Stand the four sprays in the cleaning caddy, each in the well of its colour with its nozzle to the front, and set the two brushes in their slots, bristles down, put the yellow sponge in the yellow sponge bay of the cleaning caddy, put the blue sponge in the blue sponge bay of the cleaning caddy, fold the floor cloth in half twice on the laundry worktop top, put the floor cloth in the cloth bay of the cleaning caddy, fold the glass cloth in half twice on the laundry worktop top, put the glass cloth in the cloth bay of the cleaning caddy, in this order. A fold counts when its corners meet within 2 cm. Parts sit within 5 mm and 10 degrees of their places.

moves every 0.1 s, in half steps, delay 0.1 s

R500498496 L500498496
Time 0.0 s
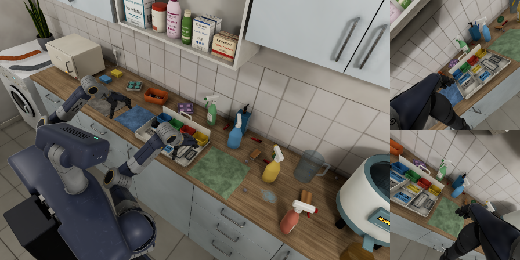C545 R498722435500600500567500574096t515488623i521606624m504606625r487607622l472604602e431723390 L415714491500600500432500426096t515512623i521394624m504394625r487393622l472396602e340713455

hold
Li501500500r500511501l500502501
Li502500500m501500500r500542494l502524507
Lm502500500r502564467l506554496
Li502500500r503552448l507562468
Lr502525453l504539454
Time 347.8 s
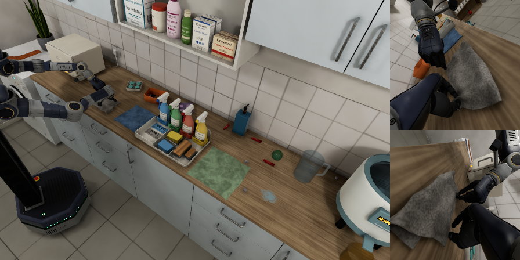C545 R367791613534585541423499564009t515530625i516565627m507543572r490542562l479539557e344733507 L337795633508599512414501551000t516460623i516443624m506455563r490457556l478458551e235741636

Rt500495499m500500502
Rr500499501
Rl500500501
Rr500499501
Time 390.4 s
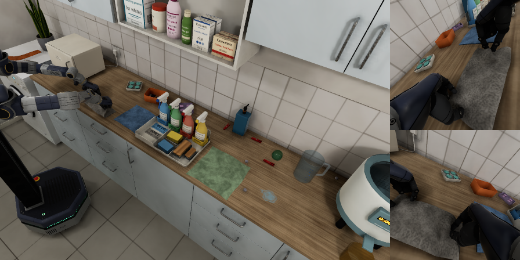C545 R359787585484597517570499572000t513539624i516554625m507545563r490543556l478542551e353699489 L330795620506598483403501475022t515479624i515427625m506457574r490460566l479461559e224745635

Li499500500
hold
Li499500501
Lt500498500i500502500
Lt501493499i501506499m500500498r500500498l500499498
Lt501492499i501508498m500500497r500500497l500500497
Lt500494499i500505499m500500497
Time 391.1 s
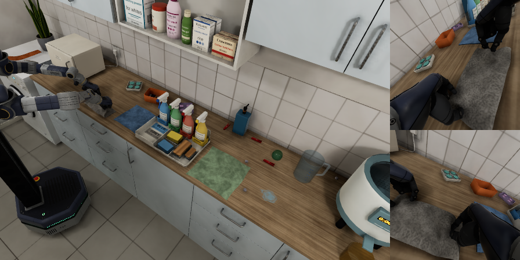C545 R359788585484597517570499572000t513539624i516554625m507545563r490543556l478542551e353699489 L330795620505598483403501475020t515478624i515429625m506457574r490460566l479461559e224745635

L498506499t500498500i500501500m500500497r500500497l500500498
Lm500500497r500500497l500499498
Lt499500501i500498501r500499498
Lt499496500i500503500
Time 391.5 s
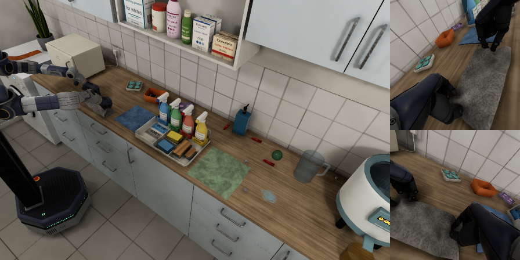C545 R359788585484597517570499572000t513539624i516554625m507545563r490543556l478542551e353699489 L330795620505598483403501475015t516475623i516433624m507457570r490460562l479461556e224745635

Lt500491498i501508498m500499498r500499498l500499499
Lt500489498i501510498m500500497r500499497l500499498
Lt500489498i501509498m500500497
Lm500500497r500499497l500499498
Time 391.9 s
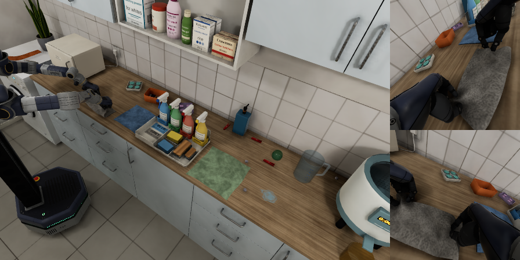C545 R359788585484597517570499572000t513539624i516554625m507545563r490543556l478542551e353699489 L330796620505598483403501475005t517468622i516439623m507456567r490458559l478459554e224745635

Lt499494499i500506499l500499498
Lt499494499m500499498
Lt500493499i501506499m500499498r499499499
Lt500493498i501507498
Lt500493498i501508498
Lt500493498
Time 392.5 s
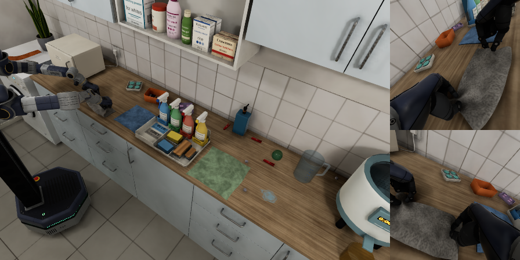C545 R359788585484597517570499572000t513539624i516554625m507545563r490543556l478542551e353699489 L330796620506598483403501475001t517464623i516441624m507455563r490457556l478458551e224745635

L496496495500498500500
L494486495500496500500t499493498i501508498
L493478492500494500500t499493498e500490504
L491470491500494500500
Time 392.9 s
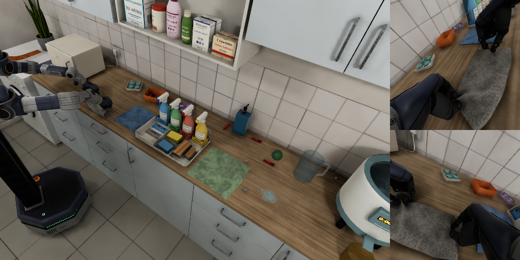C545 R359788586484597517570499572000t513539624i516554625m507545563r490543556l478542551e353699489 L330794620506598483404501474000t517463622i516443624m507455562r490457556l478458551e224745635

L491468491500494500500t500492498i502508497
L491470491500494500500
L493472492500494500500i501508497
L495476493
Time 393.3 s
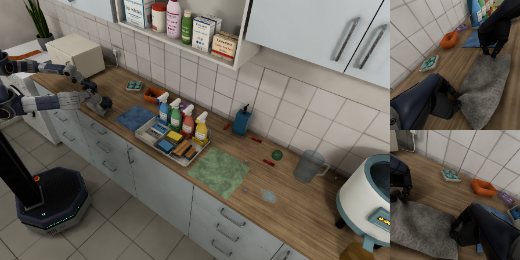C545 R359788585484597517570499572000t513539624i516554625m507545563r490543556l478542551e353699489 L328788618507598483405501469000t517463623i517443624m507455563r490457556l478458551e223743636

L496486495500498500500i501509497
L497494496
hold
Lt500492497
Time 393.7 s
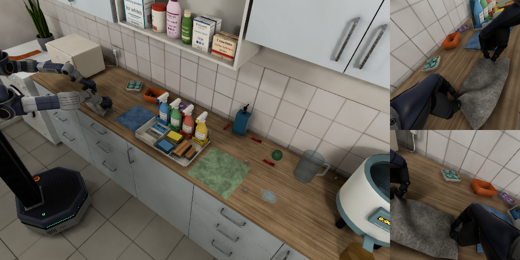C545 R359788585484597517570499572000t513539624i516554625m507545563r490543556l478542551e353699489 L328785618507598483406501467000t516462623i516443624m507455562r490457556l478458551e222742636

hold
hold
hold
hold
